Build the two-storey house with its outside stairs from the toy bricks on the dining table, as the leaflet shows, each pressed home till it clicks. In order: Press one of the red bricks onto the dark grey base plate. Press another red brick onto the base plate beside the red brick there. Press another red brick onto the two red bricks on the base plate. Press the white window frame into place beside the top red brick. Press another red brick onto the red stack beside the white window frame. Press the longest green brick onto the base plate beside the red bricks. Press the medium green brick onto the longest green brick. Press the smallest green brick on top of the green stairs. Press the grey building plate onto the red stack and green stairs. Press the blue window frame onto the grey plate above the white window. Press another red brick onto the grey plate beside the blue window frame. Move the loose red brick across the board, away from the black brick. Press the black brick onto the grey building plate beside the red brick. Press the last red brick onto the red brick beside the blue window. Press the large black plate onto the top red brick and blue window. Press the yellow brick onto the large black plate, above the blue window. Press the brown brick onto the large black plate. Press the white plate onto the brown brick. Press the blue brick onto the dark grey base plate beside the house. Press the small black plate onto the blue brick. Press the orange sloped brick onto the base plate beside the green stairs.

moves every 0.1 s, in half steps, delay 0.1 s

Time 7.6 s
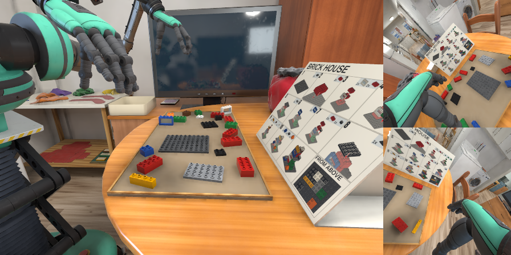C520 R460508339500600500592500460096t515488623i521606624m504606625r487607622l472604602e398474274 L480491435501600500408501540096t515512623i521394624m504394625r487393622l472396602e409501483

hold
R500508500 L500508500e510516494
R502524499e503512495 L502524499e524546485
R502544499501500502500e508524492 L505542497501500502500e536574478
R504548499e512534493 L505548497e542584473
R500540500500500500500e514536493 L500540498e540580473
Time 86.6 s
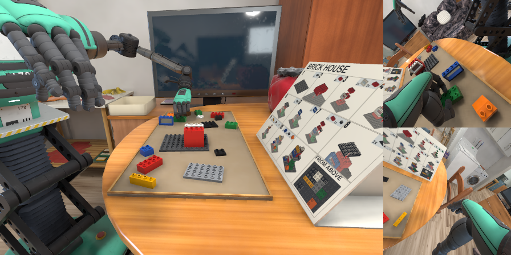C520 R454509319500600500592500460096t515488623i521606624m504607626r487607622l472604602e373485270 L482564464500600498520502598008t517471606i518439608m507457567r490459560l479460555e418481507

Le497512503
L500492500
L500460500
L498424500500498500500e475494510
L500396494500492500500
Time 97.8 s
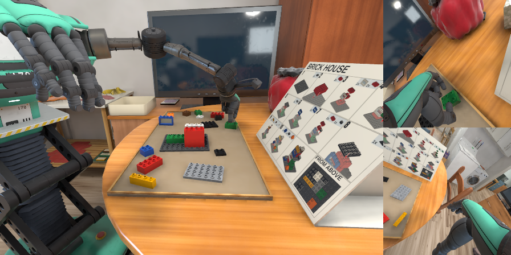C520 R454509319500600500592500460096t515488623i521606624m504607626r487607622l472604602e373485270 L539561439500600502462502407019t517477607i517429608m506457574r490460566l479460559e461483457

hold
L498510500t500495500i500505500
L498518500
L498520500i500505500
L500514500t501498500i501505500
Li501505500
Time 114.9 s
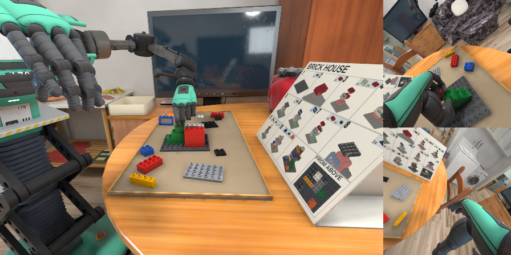C520 R454509318500600500592500460096t515488623i521606624m504607626r487607622l472604602e373484270 L488551402500600499504501600007t518469607i518438608m506455563r490457556l478459551e442482490

L502526500504500501500
L502532500
L501532502
hold
L501532502504500501500
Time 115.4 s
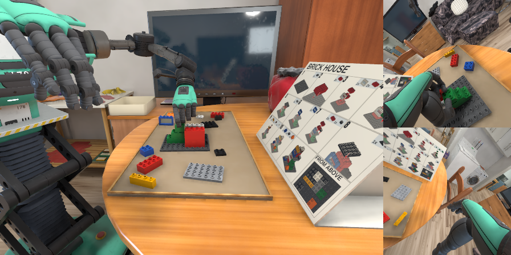C520 R453509319501600500592500460096t515488623i521606624m504607626r487607622l472604602e373484270 L488552402500600499504501600008t518469605i518437606m506455563r490457556l478459551e443482490

hold
hold
hold
L504524501499502504500
L504516501497504503500
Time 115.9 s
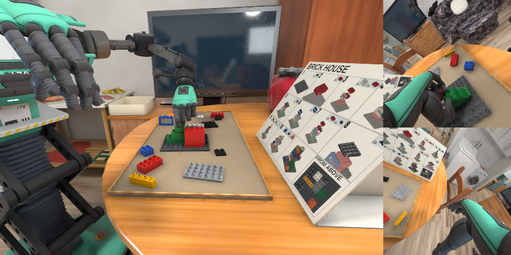C520 R453509319500600500592500460096t515488623i521606624m504607626r487607622l472604602e373484270 L488552402501600500504500600008t518469605i518437606m506455563r490457556l478459551e443482490

L504506501
L504498501500500502500
L504498501
L501498502
L497498503
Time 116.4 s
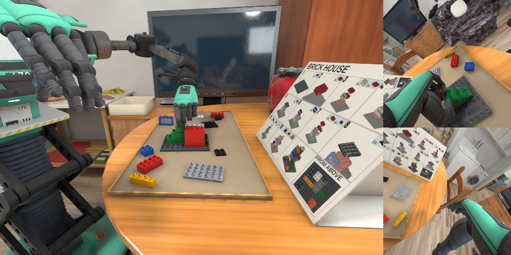C520 R454509318500600500592500460096t515488623i521606624m504607626r487607622l472604602e373484270 L488552402499600499506501600007t518469606i518438608m506455563r490457556l478459551e443483490

hold
L497500497
L499502496
L499502498
L499502504
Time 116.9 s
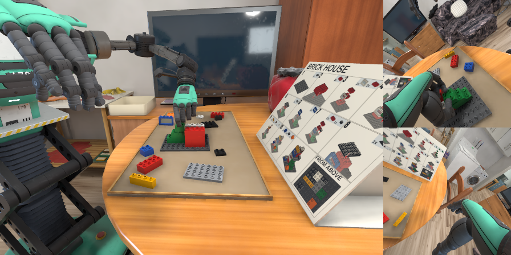C520 R454509319500600500592500460096t515488623i521606624m504607626r487607622l472604602e373484270 L488552402499600499505502600007t518469607i518438608m506455563r490457556l478459551e443483490

L501502502
L502504499e506492493
L502510499502500500500
L502516500
L502524500504500501500
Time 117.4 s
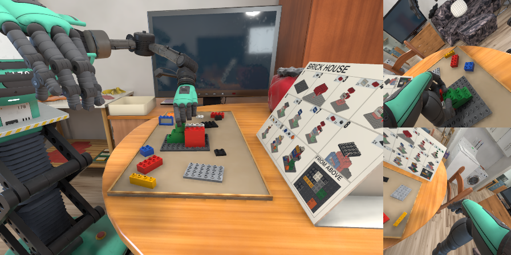C520 R454509319500600500592500460096t515488623i521606624m504607626r487607622l472604602e373484270 L488552402499600499505501600007t518469606i518438607m506455563r490457556l478459551e443482490

L502528500
L502530500
hold
hold
L501522502500502502500
L503514503499502504500
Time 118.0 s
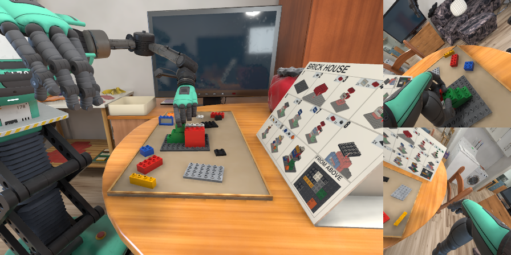C520 R453509319500600500592500460096t515488623i521606624m504607626r487607622l472604602e373484270 L488552402499600499505501600008t518469605i518437606m506455563r490457556l478459551e444482489

L503506503499502504500
L502498500
L502498500
L500496500
L498498501
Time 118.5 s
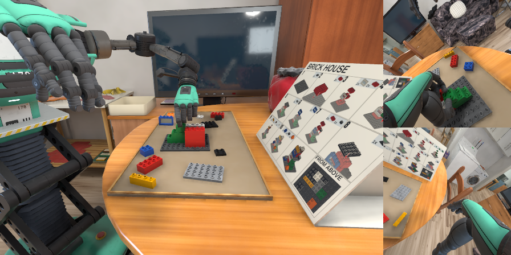C520 R454509318500600500592500460096t515488623i521606624m504607626r487607622l472604602e372484270 L489552403498600499507501600007t518469607i518438608m506455563r490457556l478459551e443482489

L495498503
L496500499
L499500496
L500500498
L501500504
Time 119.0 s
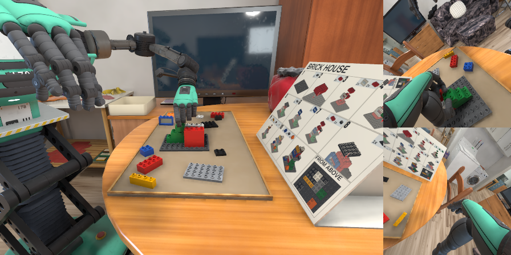C520 R454509319500600500592500460096t515488623i521606624m504607626r487607622l472604602e373484270 L488552402498600499507501600007t518469607i518438608m506455563r490457556l478459551e443482489

L501500502
L500502498
L501508496
L502514499502500500500
L502522500
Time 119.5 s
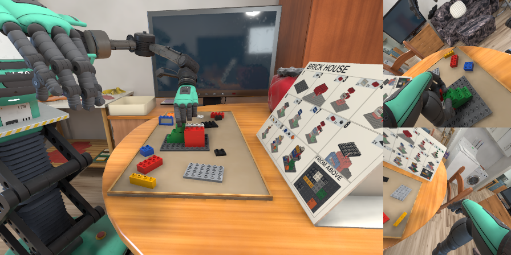C520 R454509319500600500592500460096t515488623i521606624m504607626r487607622l472604602e373484270 L488552403498600499507502600007t518469606i518438608m506455563r490457556l478459551e443482489

L502526500504500501500
L502522500
L502522500502500500500
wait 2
L502514500500500502500t500497499i500503499
L502506500498500501500t500500501i500501500
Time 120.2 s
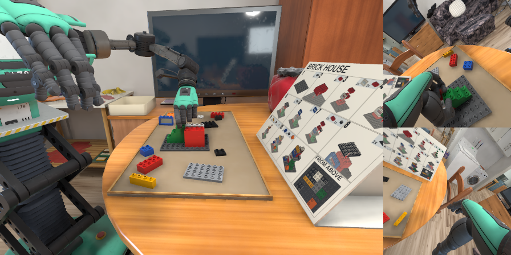C520 R454509319500600500592500460096t515488623i521606624m504607626r487607622l472604602e372484270 L488553403498600500507500600008t518469606i518438607m506455563r490457556l478459551e444482489

L502498500t500501500i500499500
L502492500t500502500i500498500
Lt500504501i500497500
L498494500t500504501i500497500
Lt499506500i499495500m500501504r500502504l500500502
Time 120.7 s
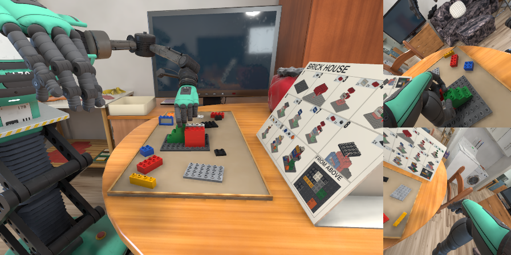C520 R454509318500600500592500460096t515488623i521606624m504607626r487607622l472604602e372484270 L489552403498600499507501600011t518472606i518435607m506455563r490457556l478459551e443483489

Lt499504500i499495501m500501507r500501503l500501503
Lt499502500m500501507r500502507l501502506
L500492500t499502500i499496501m500500506r500500504
L500480500t499502500m500500504r500500504l500500503
L506476485i500498500m500500503r500500502l500500502
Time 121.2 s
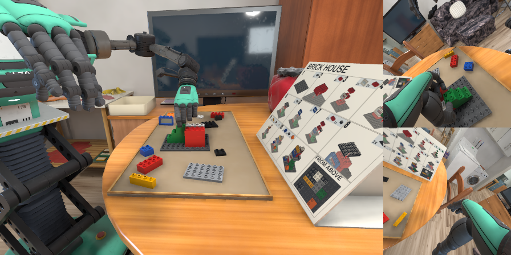C520 R454509318500600500592500460096t515488623i521606624m504607626r487607622l472604602e373484270 L488551403497600499507501600019t517477606i517429608m506457571r490459562l479461557e443482489

L516484461498504500500r500500502l500500502
L527494433498508500500e548486440
L534504414498508500500r500501501
L539508403500508498500r500501501
L538510398499510498500
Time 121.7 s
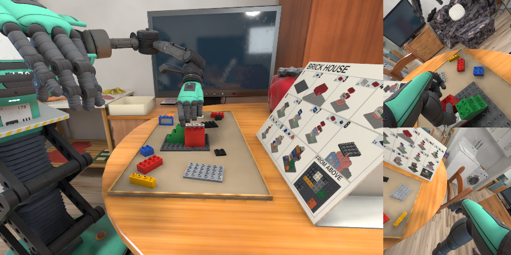C520 R454509319500600500592500460096t515488623i521606624m504607626r487607622l472604602e373484270 L493548391498600498511502599022t517479606i517427608m506457574r490459565l478461559e451480480

L538510398499510498500
L540512401497510497500e537514394
L538522406497510497500
L534538416499508498500
L524550438499506498500
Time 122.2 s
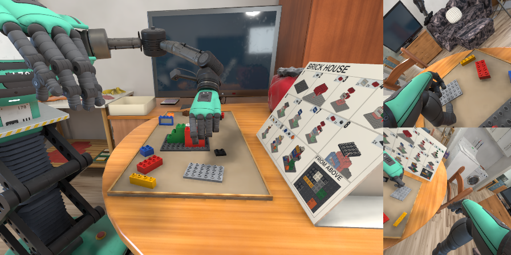C520 R454509319500600500592500460096t515488623i521606624m504607626r487607622l472604602e373484270 L503552366498600497520503598022t516479606i517427608m506457574r490460566l478461559e462483453

L512556468
L504548491
L500530500
L500514502
L500508500
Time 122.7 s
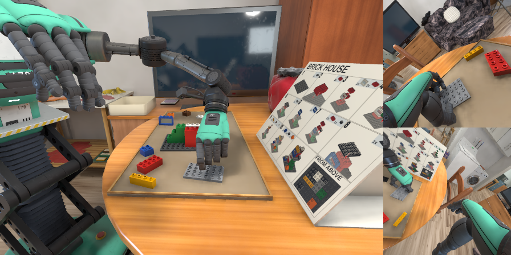C520 R454509319500600500592500460096t515488623i521606624m504607626r487607622l472604602e373484270 L506563358499600497522503597022t516479606i517427608m506457574r490460566l478461559e463492441

L500504500
hold
L500500502
hold
hold
